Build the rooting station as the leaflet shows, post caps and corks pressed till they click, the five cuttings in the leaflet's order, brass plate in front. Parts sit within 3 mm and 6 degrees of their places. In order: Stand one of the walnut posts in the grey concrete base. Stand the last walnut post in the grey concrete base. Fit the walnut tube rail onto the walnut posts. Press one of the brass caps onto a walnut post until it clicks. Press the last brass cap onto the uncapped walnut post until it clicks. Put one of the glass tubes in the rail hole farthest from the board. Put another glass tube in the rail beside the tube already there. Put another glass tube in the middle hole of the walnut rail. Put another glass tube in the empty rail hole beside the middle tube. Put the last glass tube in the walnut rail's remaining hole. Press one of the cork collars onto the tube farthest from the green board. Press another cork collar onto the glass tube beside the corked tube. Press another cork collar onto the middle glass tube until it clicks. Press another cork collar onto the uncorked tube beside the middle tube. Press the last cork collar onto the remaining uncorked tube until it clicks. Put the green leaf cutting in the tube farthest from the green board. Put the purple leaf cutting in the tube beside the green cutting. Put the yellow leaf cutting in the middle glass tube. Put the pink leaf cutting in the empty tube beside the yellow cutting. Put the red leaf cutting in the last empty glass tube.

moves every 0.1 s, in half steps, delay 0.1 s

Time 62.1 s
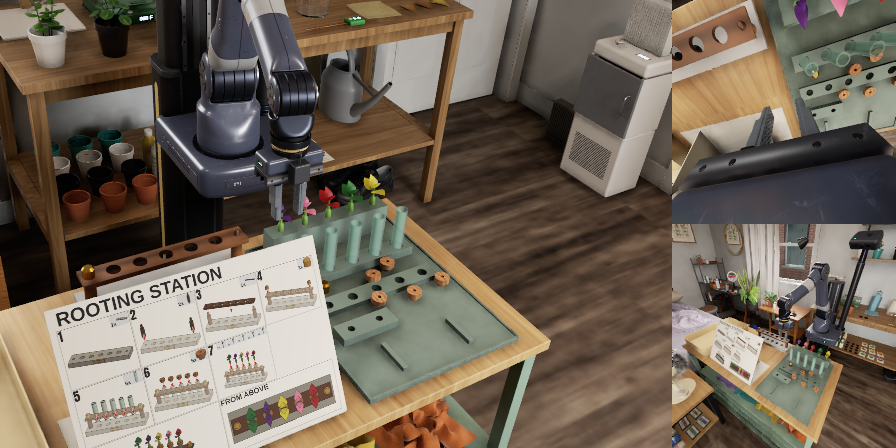C535 R499707545500600498584501554034e472612618

R574576519509500505500
R557588518509500505500
R540594512507500503500
R526592508504500501500
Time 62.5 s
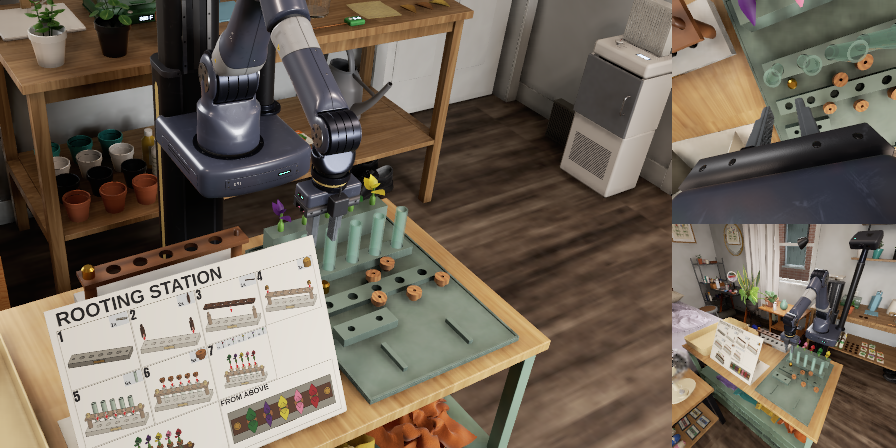C535 R514725549495600504584502554034e483619610

R513578504
R505564503500500500500
R500546502500500500500
R498530502
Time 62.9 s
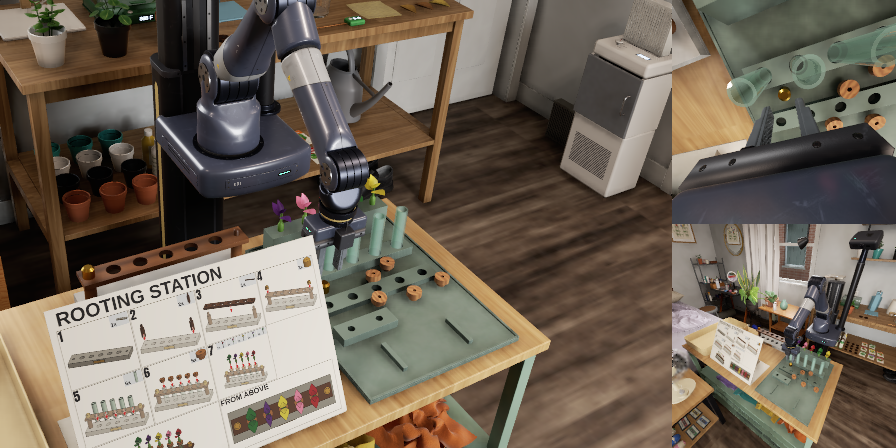C535 R517741550494600506584502554034e489627602

R498514500
hold
hold
hold
hold
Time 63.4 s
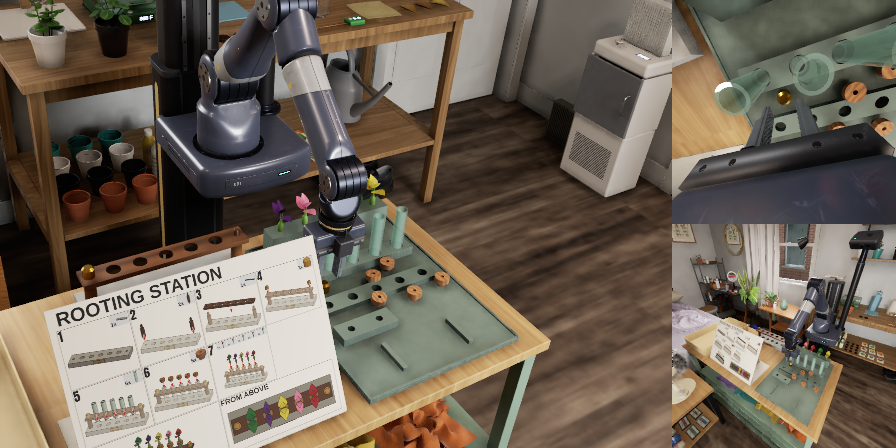C535 R517744550495600506584501554034e490629600

hold
R496498503
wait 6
R497508507502500500500
R496520511
